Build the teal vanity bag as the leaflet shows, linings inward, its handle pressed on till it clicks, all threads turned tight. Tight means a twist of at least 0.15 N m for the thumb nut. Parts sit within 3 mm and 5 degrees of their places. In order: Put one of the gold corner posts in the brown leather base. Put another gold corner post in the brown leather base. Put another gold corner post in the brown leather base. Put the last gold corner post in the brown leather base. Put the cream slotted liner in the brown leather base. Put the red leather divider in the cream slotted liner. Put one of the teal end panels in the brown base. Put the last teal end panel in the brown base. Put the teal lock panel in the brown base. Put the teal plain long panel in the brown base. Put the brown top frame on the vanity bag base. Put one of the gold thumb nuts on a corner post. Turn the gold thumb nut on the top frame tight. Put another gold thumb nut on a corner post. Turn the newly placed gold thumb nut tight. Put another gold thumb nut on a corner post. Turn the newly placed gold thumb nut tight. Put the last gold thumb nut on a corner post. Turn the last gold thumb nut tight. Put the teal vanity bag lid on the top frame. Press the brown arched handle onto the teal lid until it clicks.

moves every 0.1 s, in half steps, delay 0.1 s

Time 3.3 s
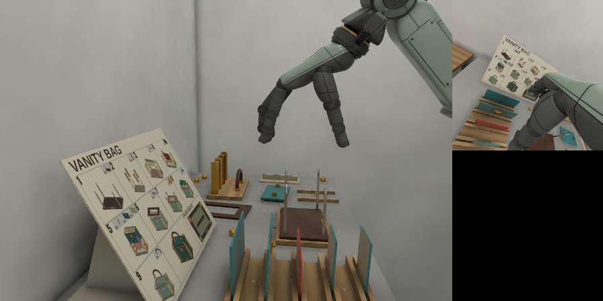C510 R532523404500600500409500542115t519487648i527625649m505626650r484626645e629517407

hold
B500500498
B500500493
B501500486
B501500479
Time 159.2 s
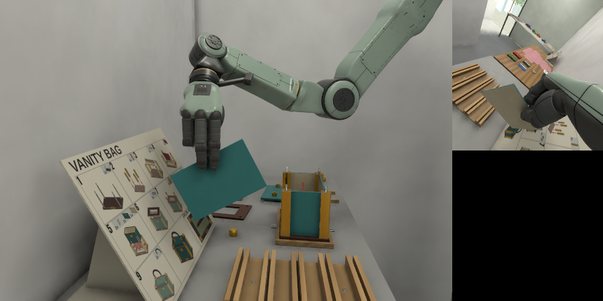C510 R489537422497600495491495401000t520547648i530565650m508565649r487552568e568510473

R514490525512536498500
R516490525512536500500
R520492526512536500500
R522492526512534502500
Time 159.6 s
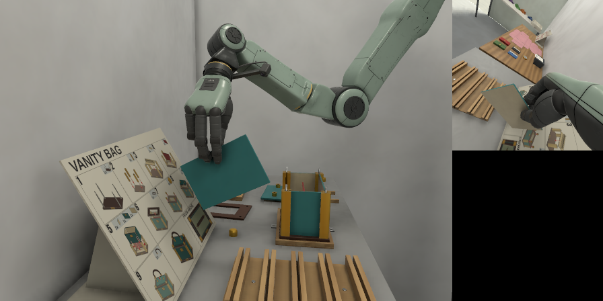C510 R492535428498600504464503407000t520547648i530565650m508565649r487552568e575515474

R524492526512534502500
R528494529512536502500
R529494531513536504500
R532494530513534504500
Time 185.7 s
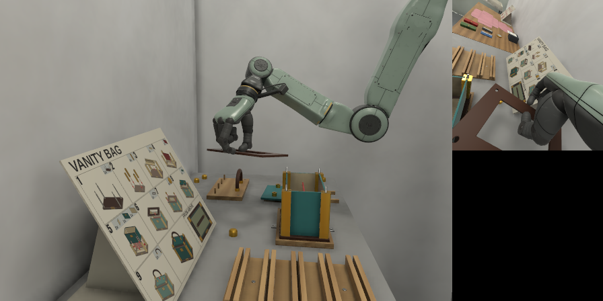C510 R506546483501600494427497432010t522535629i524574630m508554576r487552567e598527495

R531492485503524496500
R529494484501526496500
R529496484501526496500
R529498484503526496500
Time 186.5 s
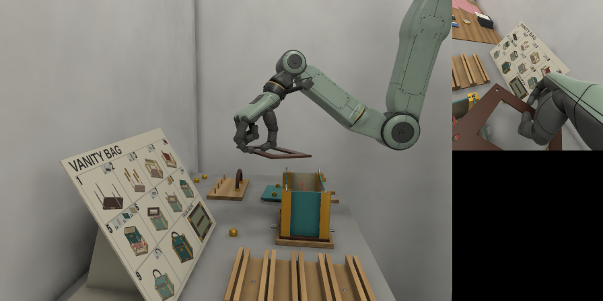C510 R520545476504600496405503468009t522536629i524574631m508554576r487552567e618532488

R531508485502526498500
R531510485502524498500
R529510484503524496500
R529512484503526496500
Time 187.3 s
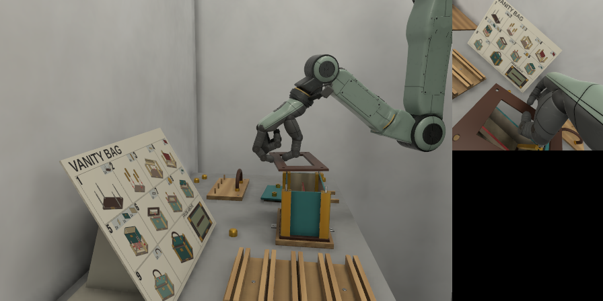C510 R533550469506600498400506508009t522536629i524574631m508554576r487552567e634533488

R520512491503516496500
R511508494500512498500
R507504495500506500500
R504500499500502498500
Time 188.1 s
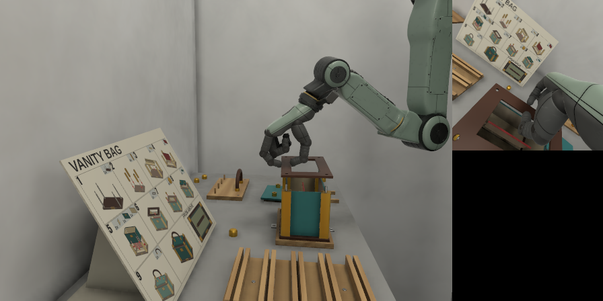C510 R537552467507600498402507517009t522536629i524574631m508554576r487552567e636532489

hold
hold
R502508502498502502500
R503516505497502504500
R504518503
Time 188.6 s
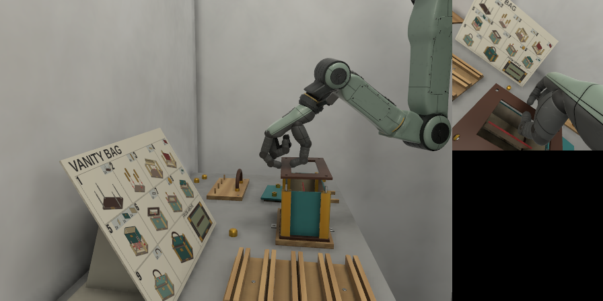C510 R537554468506600497402506518009t522536629i524574631m508554576r487552567e639532489

R502516500
R500512500
hold
hold
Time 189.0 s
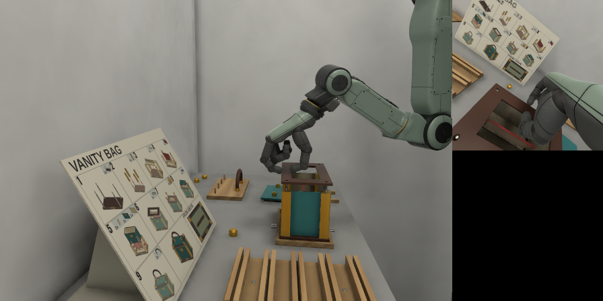C510 R537557468505600497402506518009t522536629i524574631m508554576r487552567e640532490

hold
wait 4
R500502500498502500500
R500504500
R502506500
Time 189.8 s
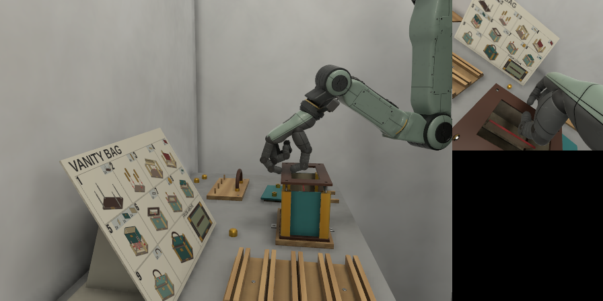C510 R537557468505600496402506519009t522536629i524574631m508554576r487552567e641532490

R502508500
R500510500
R500510500
R500510500
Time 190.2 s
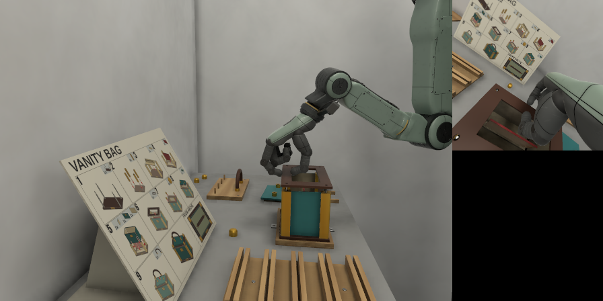C510 R537559468505600496402506519009t522536629i524574631m508554576r487552567e641532490

R500510500
R500510500
R500506500
hold
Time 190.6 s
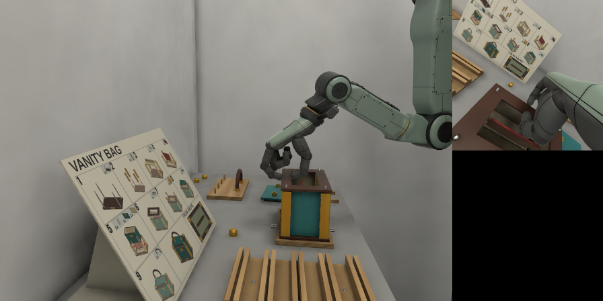C510 R537561468505600496402506519009t522536629i524574631m508554576r487552567e642532490

hold
Rt500502498i501498499
Rt500501500i500499500
Rt500499500i500501500
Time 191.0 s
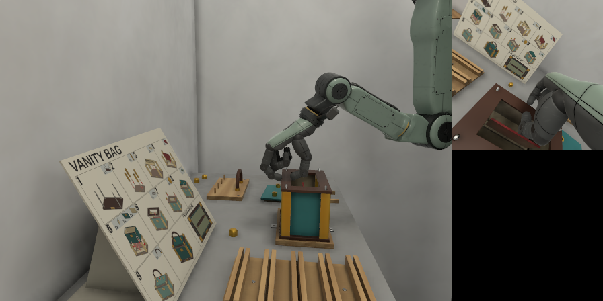C510 R537561468505600496402506519009t523536629i524574631m508554576r487552567e642532490

hold
Rt500498500i500502500
Rt500498500
Rt500495500i499506500m500499505r500498505
Rt500493500i499508499m500499507r500498506
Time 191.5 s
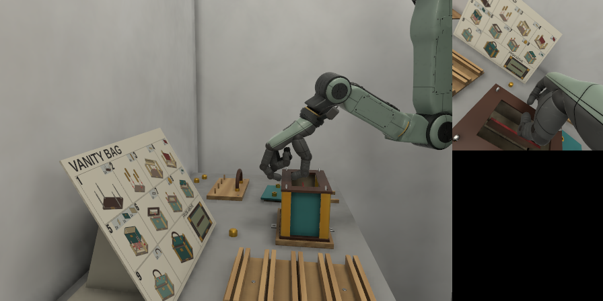C510 R537561468505600496402506519014t522532629i523577631m508554577r487551568e642532490

Rt500495500m500500507r500499506
Rt500499500m500500507r500499507
Rm500499506r500499506
Rm500499505r500498505
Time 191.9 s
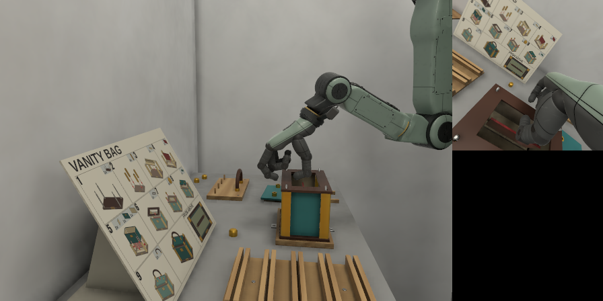C510 R537561468506600496402506519021t522528629i523584630m508553587r487549577e642532490

R500494500
R500480500
R494468509
R484464526502502502500
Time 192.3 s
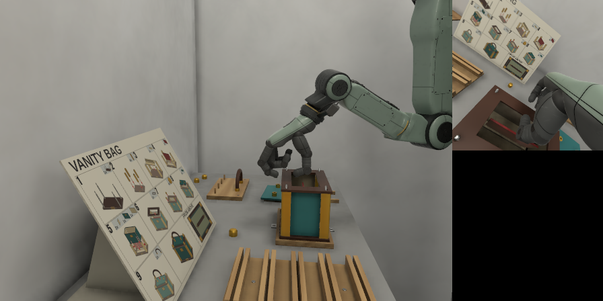C510 R537557469505600496402506519020t522529629i523584630m508553589r487548579e641532490

R472476548502506500500
R458498570500510500500
R447512587502512500500
R447516591502512500500
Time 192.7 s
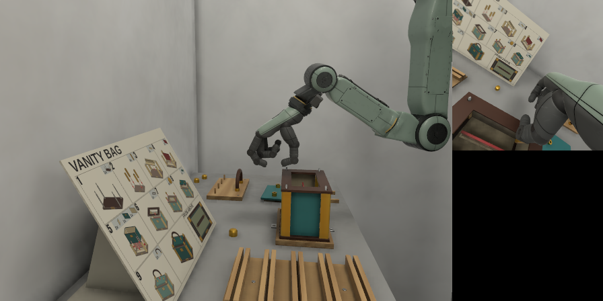C510 R528556483505600496403506525020t522529629i523584630m508553589r487548579e634533487

R447516591502512502500
R447516591504512503500
R447516589504512503500
R447516589504512503500
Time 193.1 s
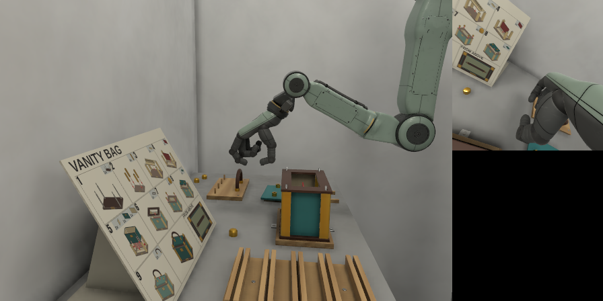C510 R516559503504600496406505534020t522529629i523584630m508553589r487548579e623532488

R449516589504512501500
R450516585504512501500
R458512568504510503500
R472508546502506502500
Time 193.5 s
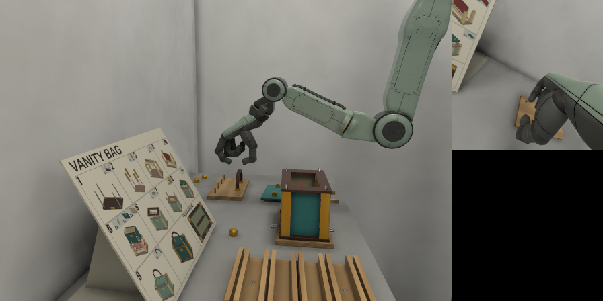C510 R505562521503600497409504542020t522529629i523584630m508553589r487548579e612531492

R486504526502504502500
R494502509
hold
hold
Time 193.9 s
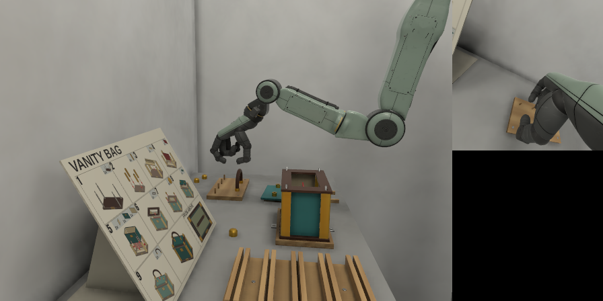C510 R504563525502600497410503543020t522529629i523584630m508553589r487548579e610530493

hold
Rt500499501i500501502m500500501
Rt500493509i500510512m499501514
Rt500479518i501525519m498514538
Rt499466517i504535515m499548555
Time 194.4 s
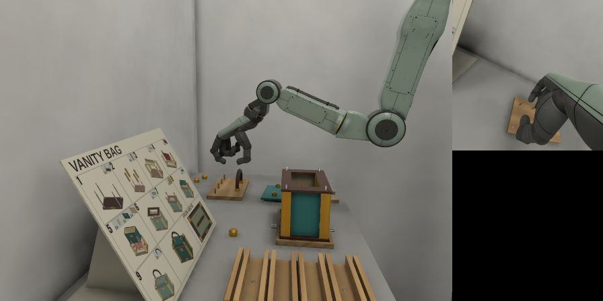C510 R504563524502600498410503543028t522525635i522591639m508552598r487548579e610530493

Rt500467509i507528506m501564544
Rt498479501i507514500m502551522
Rt498491499i505505499m501530503
Rm500514499
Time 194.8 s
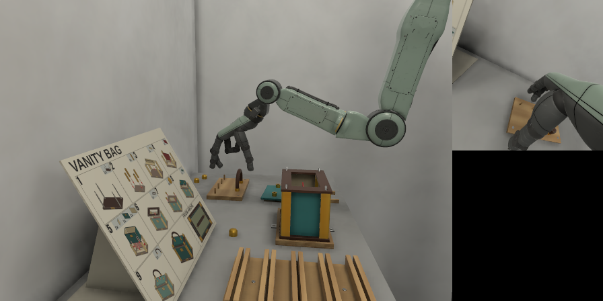C510 R504563524502600498410503543112t521489648i529624650m508615651r487548579e610530493

Rm500508499
hold
R500494500t500503501i500497500m500494500
R500482500t500507501i500493500m500490500
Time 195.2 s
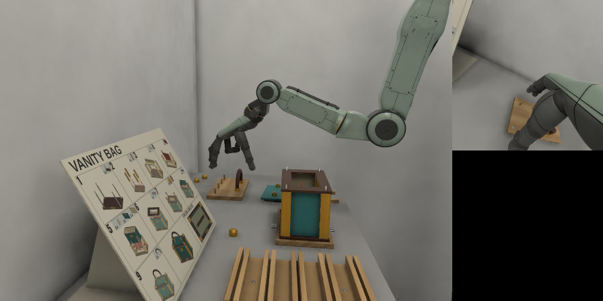C510 R504563524502600498410503543115t520487647i531624650m508626650r487548579e610530493

R500462500t500510501i500491500m500488500
R500442500t500511500i500493499m500489500
R500428500t500510500i500493499m500489500
R500420500t500510500i500492500m500489500
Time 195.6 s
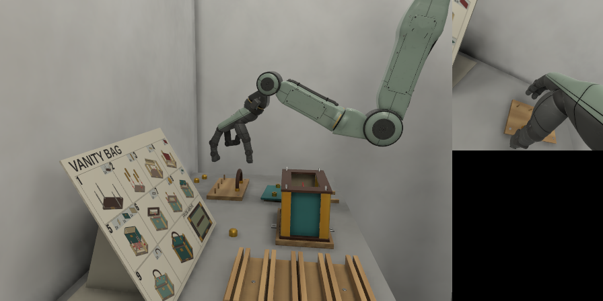C510 R504553524502600498410503543093t520499649i531612650m508611650r487548579e606529495

R500418500t500510500i500490500m500489500
R498418500t500511500i500489500m500489500
R500418500t500511500i500489500m500489500
R500418500t500511500i500490500m500489500
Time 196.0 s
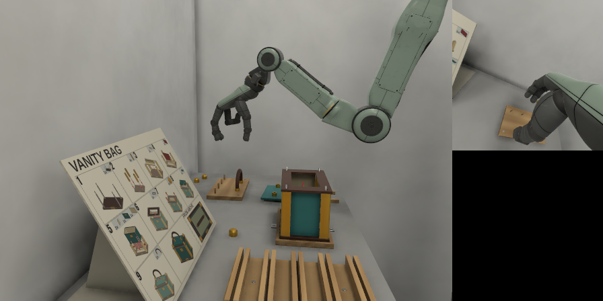C510 R504535524502600498410502543067t520512649i531600650m508597650r487548579e597527497

R500420502t500510500i500490500m500489500
R502426502t500509500i500489500m500490500
R516452503500502498500t500509500i500494500m500495500
R538494504500504498500t500508500i500494500m500497500
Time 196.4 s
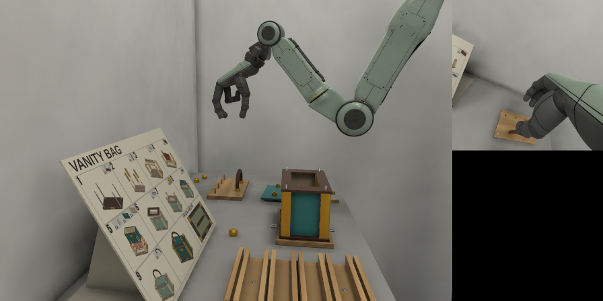C510 R504520525502600498410503543045t520522649i531588650m508585650r487548579e589523500

R555536509500506500500t500503500i500496500
R564564515500508500500t500499500i500499500
R559578522500508500500t500503499i500497499m500497499r500501499
R543586531502508500500t500501500i500499500m501500500r500500501
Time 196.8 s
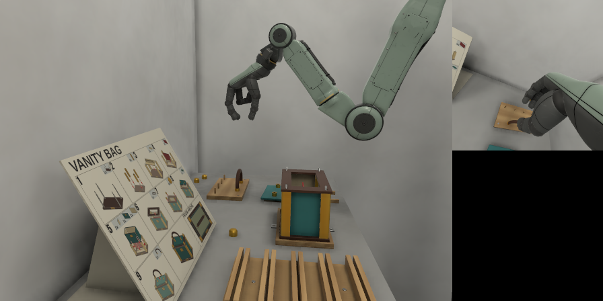C510 R515525527502600498412503547035t520528649i531582650m508582650r487548579e600527498

R521588542502510500500t500502500i500498500m501500500r500500501
R500586551502510500500t500505500i500497500m500498500r500500499
R478578557502508500500t500501500i500501500m500501500r500501500
R457570562502508502500i500501500r500500501
